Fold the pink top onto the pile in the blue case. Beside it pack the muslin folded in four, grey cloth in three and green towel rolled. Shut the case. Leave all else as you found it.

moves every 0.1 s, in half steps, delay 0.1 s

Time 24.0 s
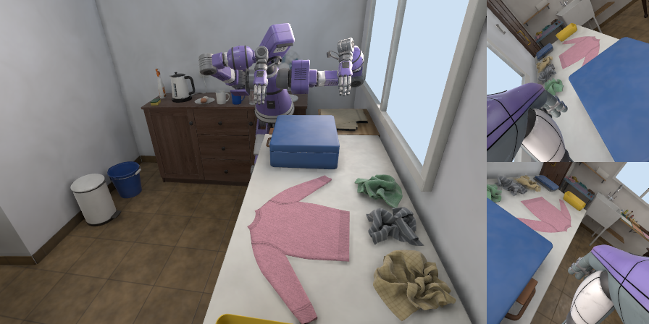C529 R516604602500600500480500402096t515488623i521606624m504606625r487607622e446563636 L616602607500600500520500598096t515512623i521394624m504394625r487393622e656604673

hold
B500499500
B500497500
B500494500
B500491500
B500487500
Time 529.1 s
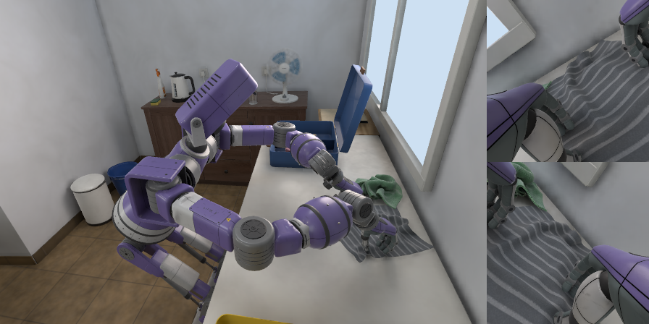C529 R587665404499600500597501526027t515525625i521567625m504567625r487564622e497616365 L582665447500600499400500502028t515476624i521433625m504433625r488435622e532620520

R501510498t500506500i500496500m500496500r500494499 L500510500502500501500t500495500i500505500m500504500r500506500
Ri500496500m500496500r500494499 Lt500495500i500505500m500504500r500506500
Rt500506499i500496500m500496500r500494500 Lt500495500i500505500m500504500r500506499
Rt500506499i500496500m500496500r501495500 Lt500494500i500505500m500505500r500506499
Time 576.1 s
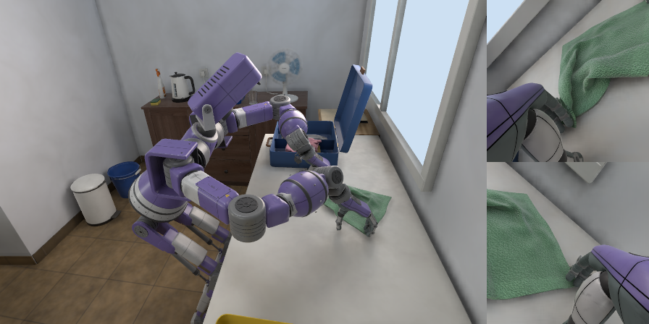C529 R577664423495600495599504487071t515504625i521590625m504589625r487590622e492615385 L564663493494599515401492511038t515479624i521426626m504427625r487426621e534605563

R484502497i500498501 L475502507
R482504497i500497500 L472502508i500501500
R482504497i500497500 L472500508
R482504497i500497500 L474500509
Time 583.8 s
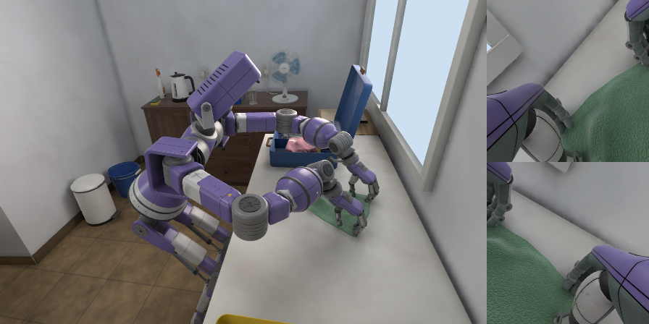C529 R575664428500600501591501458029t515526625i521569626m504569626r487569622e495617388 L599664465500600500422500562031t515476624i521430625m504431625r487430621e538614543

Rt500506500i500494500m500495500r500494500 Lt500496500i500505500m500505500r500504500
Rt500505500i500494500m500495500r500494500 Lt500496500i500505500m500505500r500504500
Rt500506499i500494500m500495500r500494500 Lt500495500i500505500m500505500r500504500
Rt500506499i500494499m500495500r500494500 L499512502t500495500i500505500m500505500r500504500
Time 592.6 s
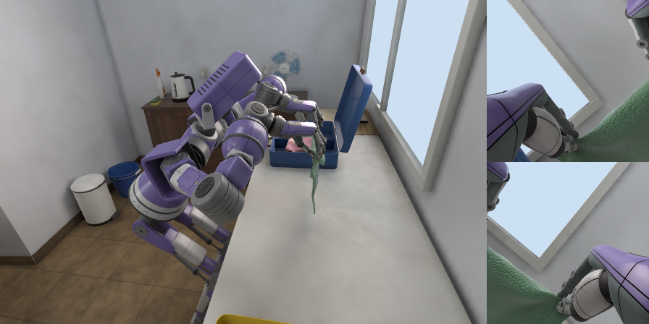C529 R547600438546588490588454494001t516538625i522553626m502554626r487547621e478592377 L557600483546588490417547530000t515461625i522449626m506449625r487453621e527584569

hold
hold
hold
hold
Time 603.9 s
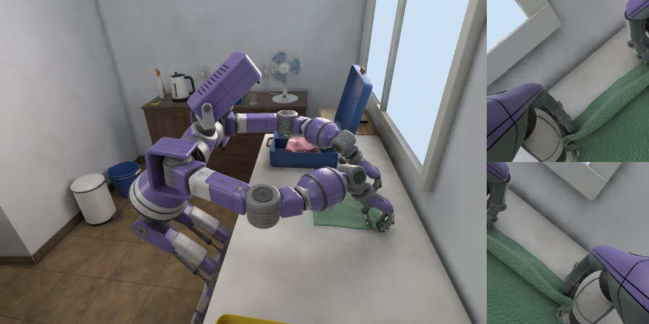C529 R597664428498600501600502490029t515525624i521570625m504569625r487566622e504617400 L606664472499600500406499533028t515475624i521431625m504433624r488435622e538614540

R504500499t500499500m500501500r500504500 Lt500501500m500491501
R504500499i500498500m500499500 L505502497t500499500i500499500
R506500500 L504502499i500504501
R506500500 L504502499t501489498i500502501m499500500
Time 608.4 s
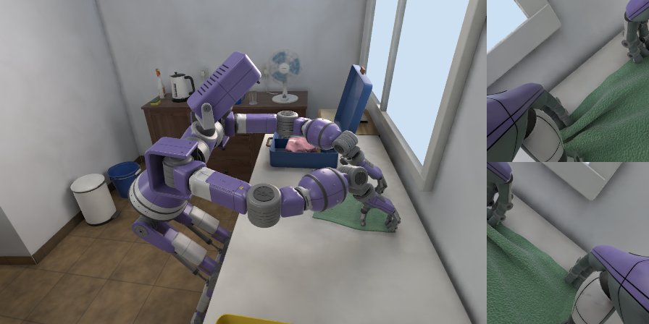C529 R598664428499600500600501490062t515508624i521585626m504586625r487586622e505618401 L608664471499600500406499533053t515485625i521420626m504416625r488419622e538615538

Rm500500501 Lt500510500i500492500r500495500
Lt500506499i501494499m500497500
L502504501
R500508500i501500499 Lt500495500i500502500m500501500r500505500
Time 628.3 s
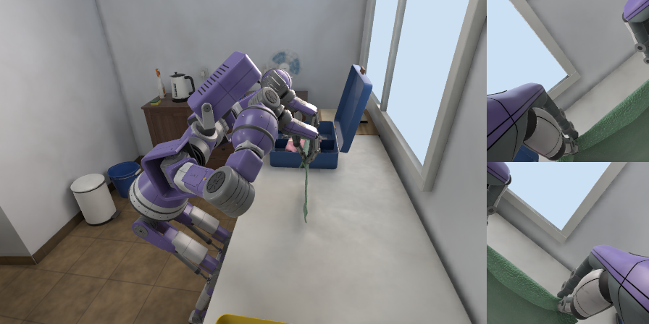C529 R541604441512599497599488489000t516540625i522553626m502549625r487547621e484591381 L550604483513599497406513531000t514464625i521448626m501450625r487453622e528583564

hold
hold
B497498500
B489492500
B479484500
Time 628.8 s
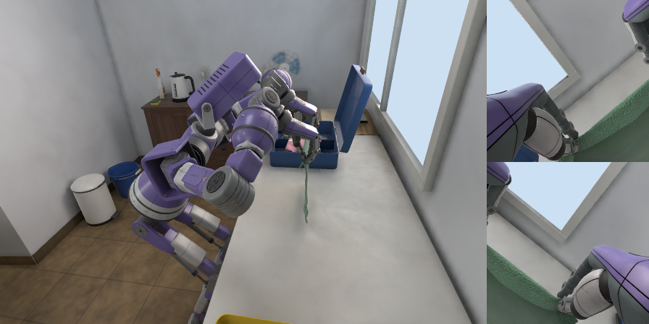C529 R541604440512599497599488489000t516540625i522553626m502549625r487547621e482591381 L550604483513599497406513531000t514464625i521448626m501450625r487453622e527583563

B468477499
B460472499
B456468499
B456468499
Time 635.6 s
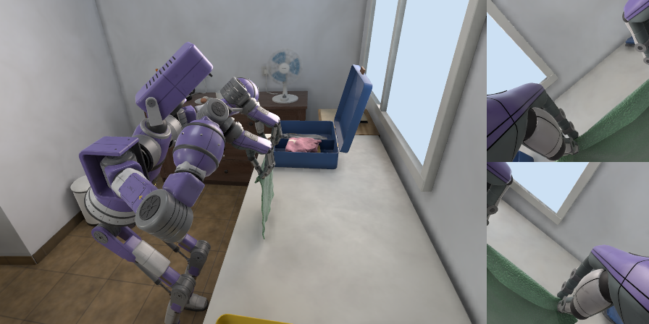C529 R507606424511599497599489489000t516540625i522553626m502549625r487547621e449594366 L516605467511599498406511532000t514464625i521448626m501450625r487453622e496589545

R554530488500500500500 L554532489
R552534489 L552534489
R548536488500500500500 L549536490
R547540490 L547540490
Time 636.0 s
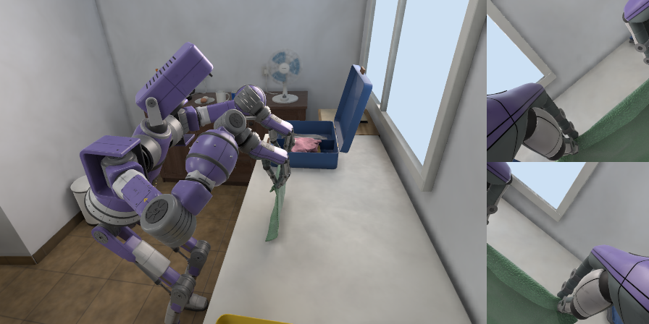C529 R519614422510599497599490489000t516540625i522553626m502549625r487547621e451600368 L528614464510599498406510532000t514464625i521448626m501450625r487453622e497595544

R547542490 L545542489
R545542491 L545542491
R543542490 L545542491
R543544490 L545542491
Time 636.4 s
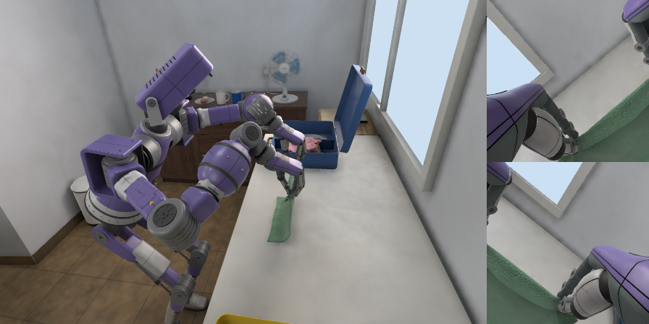C529 R528622419510599498599490489000t516540625i522553626m502549625r487547621e453604370 L538622462510599498406510532000t514464625i521448626m501450625r487453622e498600542

R545544489 L545544491
R545544489501500498500 L545546491
R543544490 L543546490
R540546492499500497500 L541546490499498497500
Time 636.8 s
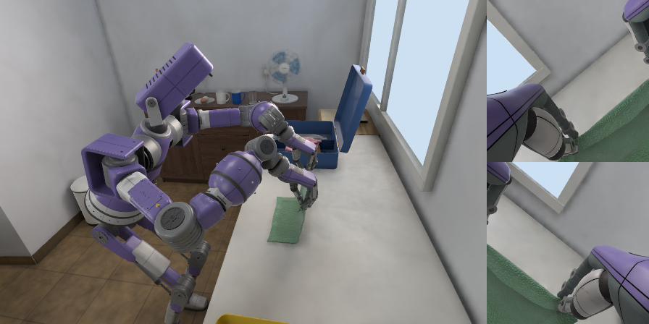C529 R537630418510599498599490489000t516540625i522553626m502549625r487547621e455608372 L546630460510599498406510532000t514464625i521448626m501450625r487453622e498604540

R540544492499500496500 L540544492499498496500
R540546492499500496500 L540546492499500496500
R541544490499500496500 L543544490
R543544490499500496500 L543544490499500496500
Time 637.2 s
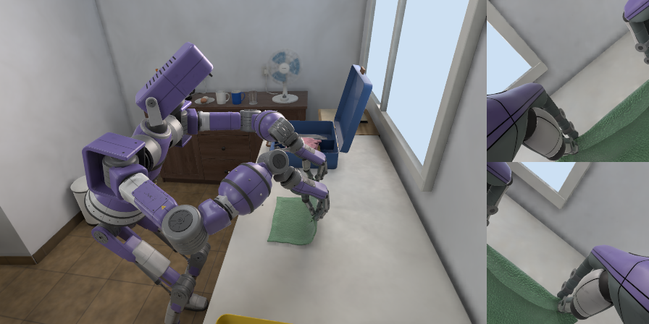C529 R546641416512599497599488489000t516540625i522553626m502549625r487547621e457613376 L556641458512599498406512531000t514464625i521448626m501450625r487453622e498610536

R545542491498500493500 L545540491499500491500
R543540488499500491500 L545538491497500491500
R538530491497500489500 L538532493497500491500
R529520494499500489500 L527522494499500491500
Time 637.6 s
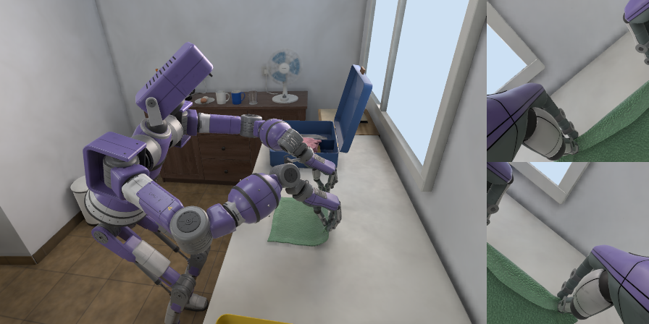C529 R556650413517599496598483490000t516540625i522553626m502549625r487547621e459617380 L565650456517599496407517531000t514464625i521448626m501450625r487453622e498614532

R516510497 L516510497498500493500
hold
hold
hold
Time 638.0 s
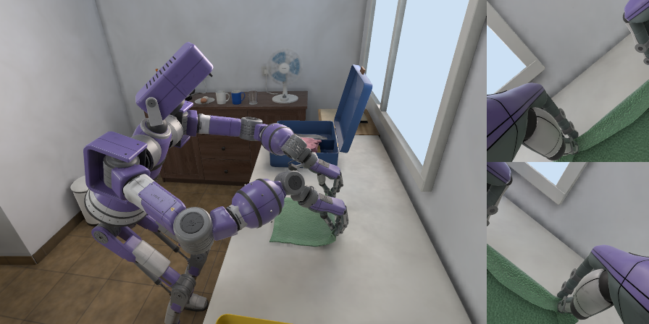C529 R559652413520598496597479490000t516540625i522553626m502549625r487547621e460618380 L568651455520598495407521531000t514463625i521448626m501450625r487453622e498615531

hold
hold
R496502501499500496500 L496502501499500496500
R491502501498500493500 L491502503498500493500
R489502503497500491500 L488504505499498489500
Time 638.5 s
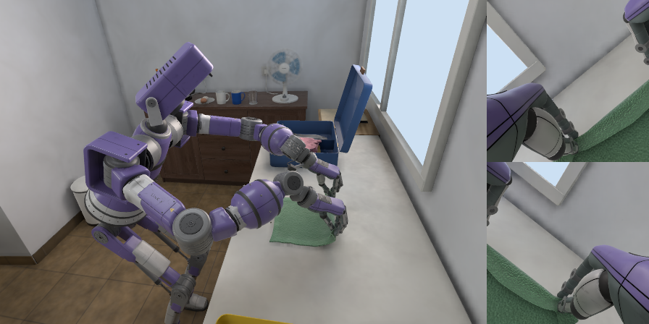C529 R558652413522597496597477490000t516540625i522553626m502549625r487547621e459619380 L568652455522597495408523531000t514463625i521448626m501450625r487453622e498615532

R487502502496500486500 L488504505498498487500e497504518
R487504502496500486500 L486504504498500487500e493508521
R487504502498500487500 L486502504498500487500e492514518
R487504502496500486500 L486506504498500487500e493514517
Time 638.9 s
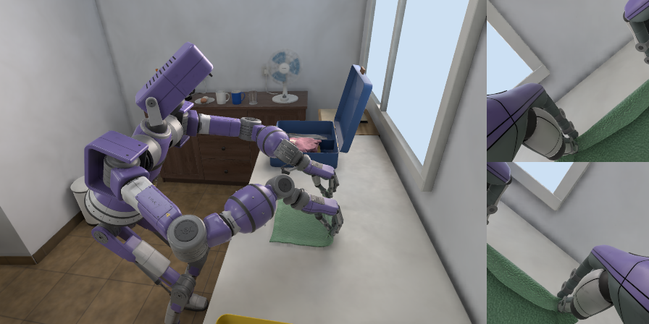C529 R556652414532594493594467490000t516540625i522553626m502549625r487547621e455622377 L565652456532594493410533530000t515463625i521448626m501450625r487453622e497618536

R485506502496500486500 L486508504496500486500
R487506502498500487500 L486504504496500486500
R487506502498500487500 L486506504498500487500
R487506502496500486500 L487506502498500487500
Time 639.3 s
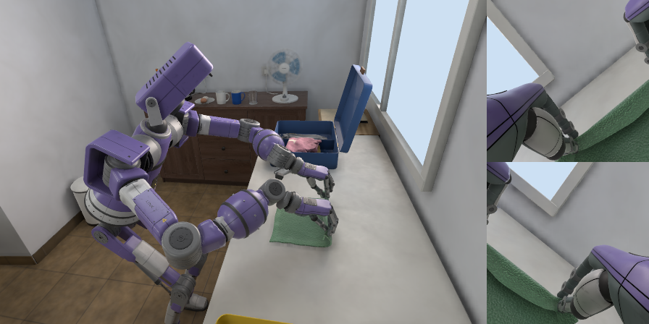C529 R553653414541591491590458491000t516540625i522554626m502549625r487547621e451626375 L562653457542591491414542529000t515463625i521448626m501450625r487453622e495621540

R487506502496500486500e484512491 L489506503498500487500
R487508502496500486500 L488508505498500487500
R487508502498500487500 L488508505496500486500
R487510502498500487500 L487510502496500486500
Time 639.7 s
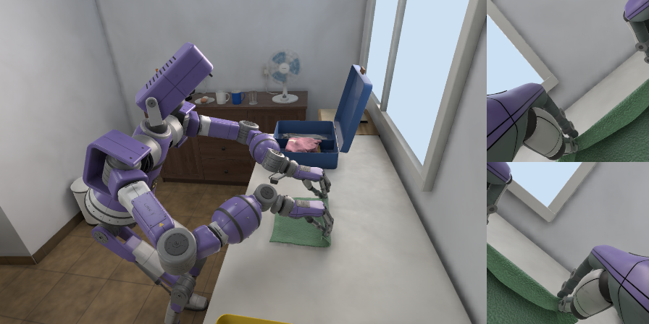C529 R551654414550586489586449492000t516541625i522554626m502549625r487547621e447629373 L560654457550586489419551528000t515463625i521448626m501450625r487453622e493625542

R489508503496500486500 L487508502496500486500
R489510503496500486500 L488510505498500487500
R487510502498500487500 L488510505498500487500
R487512502498500485500 L489512503498500485500
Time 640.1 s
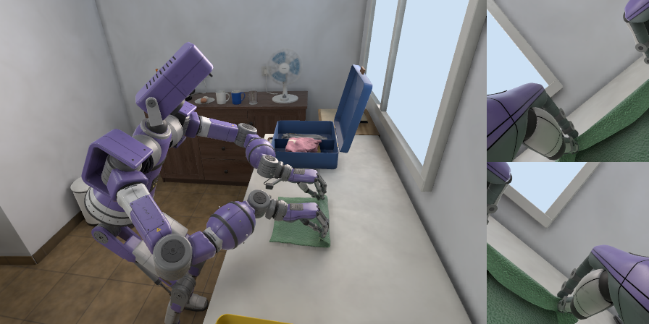C529 R549656415558580487580441494000t516541625i522554626m502549625r487547621e443634373 L558656458558580487424559527000t515463625i521447626m501450625r487453622e490629544

R489512501497500484500 L489512503497500484500
R489514501496500486500 L489514503496500486500e490516505
R489514503496500486500 L487516502496500486500e491514503
R489516503498500487500 L489516503498500487500
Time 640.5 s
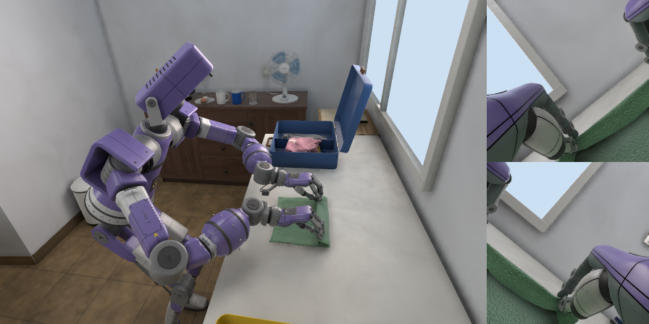C529 R546658415566573485574432495000t516541625i522554626m502549625r487547621e440639373 L556658458566573486431568526000t515463625i522447626m501450625r487453622e488633545

R489518503498500487500 L489518503498500487500
R491516501497500489500 L491516501497500489500
R493512502499500491500 L491512501499500491500
R496506501 L496506501
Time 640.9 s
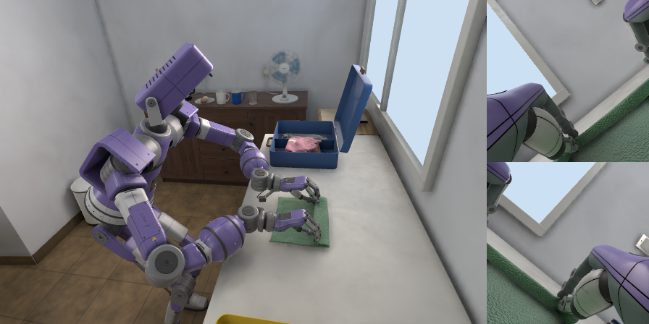C529 R545661416572568484568427496000t516541625i522554626m502549625r487547621e437642374 L554661459572568485436573524000t515462625i522447626m501450625r487453622e486636546

R498502499499500497500
hold
R500502500
hold
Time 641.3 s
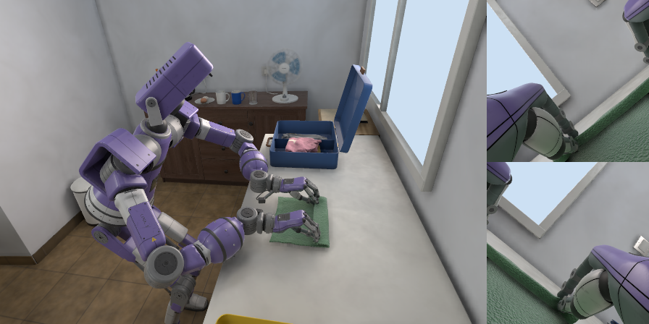C529 R545662416573567484567426497000t516541625i522554626m502549625r487547621e436643374 L554662459572567485437573525000t515462625i522447626m501450625r487453622e486637546

hold
L502500501
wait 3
Rt504534483i497478490m503492495r500502500 L502498501t504464482i497524489m503509495r500498500
R501498498t502517492i498491495m502500497r500509501 Lt502481492i499510495m503501498r500492500
Rt500495499i499506499m501511500r500512501 L502498501t500502498i500492500m501490500r500485500
R502496501t499487500i499513500m501512500r500513500 L500498500t500510500i499488500m501488500r500482501
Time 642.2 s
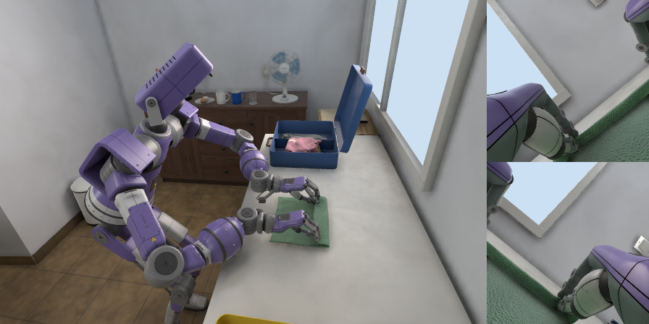C529 R545662416573567484567426497000t516541625i522555627m503551625r487550622e436643374 L554661459572567485437574525000t515462625i522447627m503448625r487450622e486637546

Rt500485501i499510499m501514501r501508499 Lt500512500i499486500m501488500r500489500
R502498501m501508500r500507500 L501498498t500509501i499492499m501493500
R502498501t500497500i500501499m500503500 L503498499t500502500i500499499m500498500
Rm500499500 L501498498
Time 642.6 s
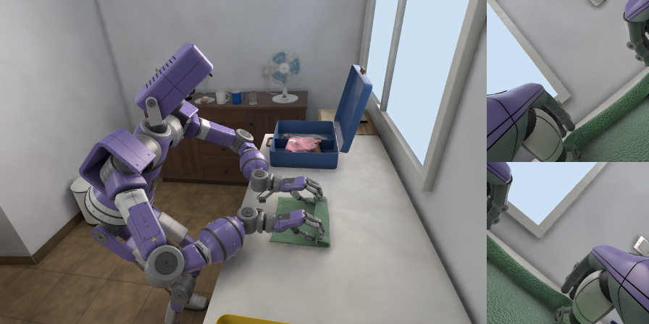C529 R545661416573567484567426497023t515528625i521566625m504566625r488563621e436643374 L554661459572567485437574525023t515472624i521433626m504434625r487434622e486637546

Ri500499500r500501500
hold
L500500500
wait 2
R498494499502500507500t500494500i500506500m500506500r500506500e507486492 L497494501501500504500t500505500i500495500m500495500r500495500
R496488501505500512500t500489500i500512500m500512500r500511500e510476488 L496488501501500511500t500511500i500489500m500489500r500489500
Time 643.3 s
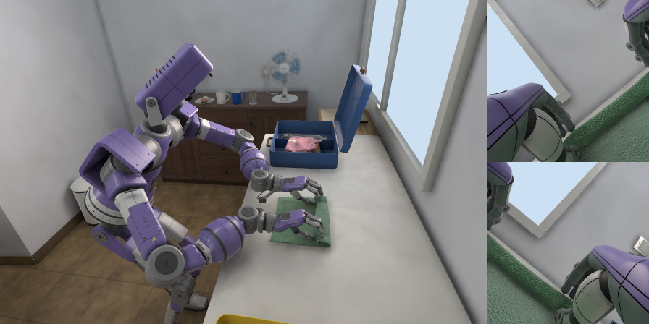C529 R545661416573567484567426496023t515528624i521566625m504565625r487566622e437642374 L554661459572567485437573525022t515472624i521434625m504434625r487434622e486636546

R496482501505500518500t500488500i500513500m500513500r500511500 L496482501503500516500t500513500i500487500m500487500r500489500
R498482499504500520500t500492500r500508500 L499482502504500520500r500491500
R500484500505500523500 L502486501504500522500
R503484499505500523500 L504484499504500522500i500499500
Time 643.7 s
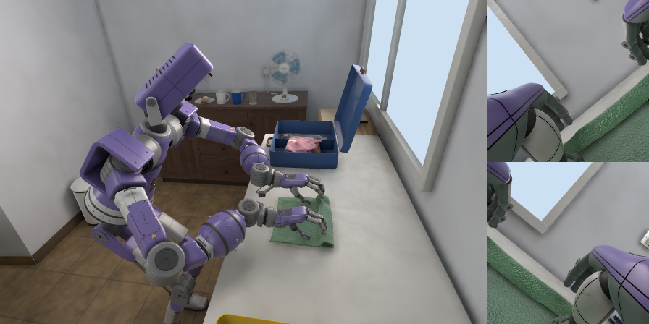C529 R544658416563576486576435494049t515515624i521579625m504579625r487579622e440636372 L553658459563576486428565526049t515485624i521421625m504421625r487421622e488632546

R506486500505500523500 L504488499505500523500
R507488498505500523500 L506486500505500523500
R507488498505500523500 L507488498505500523500
R507488498505500523500 L507490498505500523500e516470490
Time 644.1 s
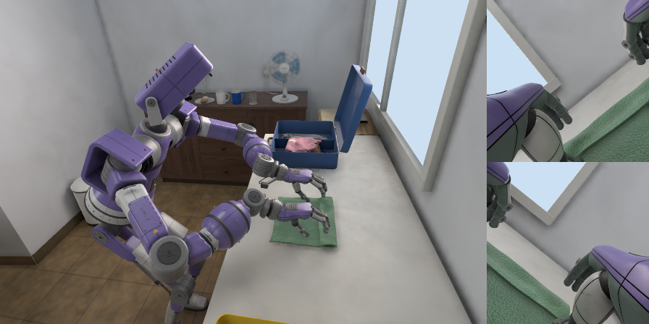C529 R545656416550586489586449492050t515515624i521580625m504580625r487580622e444631371 L554655459550586489419551528050t515486624i521421625m504421625r487420622e491627545

R506490500504500522500 L507492498504500522500e516470490
R506492500504500522500 L507492498504500522500
R506496500505500523500 L507494498505500523500
R508496496505500523500 L507494498505500523500
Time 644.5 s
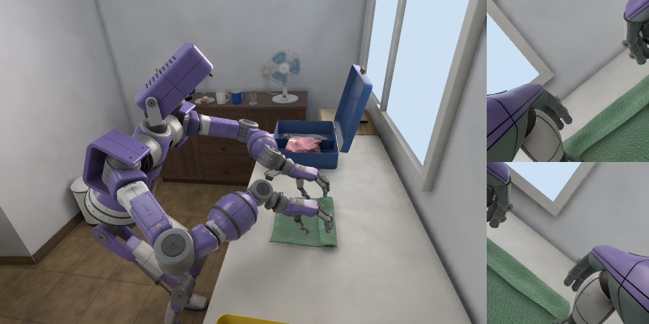C529 R545654416537592492592462491050t515515624i521580625m504580625r487580622e448627372 L555654459538592491413539529050t515486624i521421625m504421625r487420622e494622543

R509498499505500523500 L507496498505500523500
R509498499504500522500 L507498498504500520500
R509496499504500522500e524474512 L509498499504500522500
R507498498505500523500 L509498499505500523500
